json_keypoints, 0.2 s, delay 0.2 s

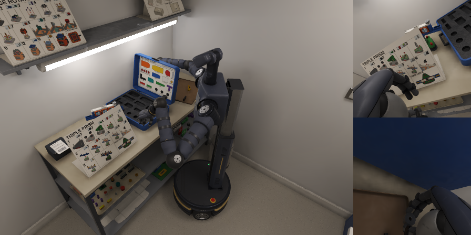R 497 -621 72, -2 -2 -100, 79 62 -3, 17, tips 15 31 124, 23 64 125, 6 64 125, -10 40 60, -21 39 54. L 438 202 279, -1 0 -100, -94 34 1, 21, tips 15 -29 125, 24 -65 125, 7 -65 125, -10 -41 66, -21 -39 60. Base. Camera 246 1231 1192, 1 -77 -64, -100 -3 2
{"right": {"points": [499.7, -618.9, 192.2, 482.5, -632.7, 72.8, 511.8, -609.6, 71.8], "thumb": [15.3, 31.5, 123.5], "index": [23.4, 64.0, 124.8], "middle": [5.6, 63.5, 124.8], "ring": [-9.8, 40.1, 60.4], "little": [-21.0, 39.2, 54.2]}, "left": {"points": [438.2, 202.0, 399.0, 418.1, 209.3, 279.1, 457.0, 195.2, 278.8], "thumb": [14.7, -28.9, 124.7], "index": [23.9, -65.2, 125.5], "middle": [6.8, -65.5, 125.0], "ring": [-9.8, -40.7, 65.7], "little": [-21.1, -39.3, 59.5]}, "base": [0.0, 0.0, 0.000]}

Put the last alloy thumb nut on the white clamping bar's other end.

{"right": {"points": [467.9, -629.1, 282.4, 456.7, -639.4, 162.9, 476.7, -629.3, 162.2], "thumb": [17.2, 46.7, 118.7], "index": [21.9, 55.6, 122.0], "middle": [5.4, 56.1, 122.0], "ring": [-9.7, 41.0, 57.4], "little": [-21.1, 40.3, 51.4]}, "left": {"points": [437.6, 202.3, 399.2, 417.4, 209.6, 279.3, 456.5, 195.4, 279.1], "thumb": [14.6, -28.4, 124.9], "index": [24.1, -65.6, 125.8], "middle": [6.8, -65.3, 124.9], "little": [-21.7, -39.4, 59.0]}}
